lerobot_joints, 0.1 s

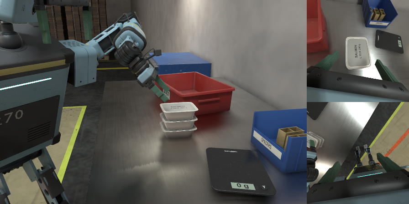R joints 156 3 -78 73 -51 111 -97, 363 35 404, 0 0 -100, 0 -100 0, 110. L joints 15 118 16 143 65 -74 101, 425 387 174, 59 36 -72, 51 -86 -1, 110. Torso joints 424. Camera 902 -334 453, -56 75 -34, 80 60 0
{"right_j1.pos": 156.4, "right_j2.pos": 2.8, "right_j3.pos": -78.4, "right_j4.pos": 73.5, "right_j5.pos": -51.3, "right_j6.pos": 111.3, "right_j7.pos": -97.3, "right_grip.pos": 100, "left_j1.pos": 14.6, "left_j2.pos": 118.5, "left_j3.pos": 16.4, "left_j4.pos": 143.2, "left_j5.pos": 65.4, "left_j6.pos": -74.5, "left_j7.pos": 101.2, "left_grip.pos": 100, "t1.pos": 423.9}

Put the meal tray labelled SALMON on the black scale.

{"right_j1.pos": 156.4, "right_j2.pos": 2.8, "right_j3.pos": -78.4, "right_j4.pos": 73.5, "right_j5.pos": -51.3, "right_j6.pos": 111.3, "right_j7.pos": -97.3, "right_grip.pos": 100, "left_j1.pos": 7.0, "left_j2.pos": 126.4, "left_j3.pos": 22.8, "left_j4.pos": 140.1, "left_j5.pos": 71.2, "left_j6.pos": -77.0, "left_j7.pos": 112.4, "left_grip.pos": 100, "t1.pos": 423.9}
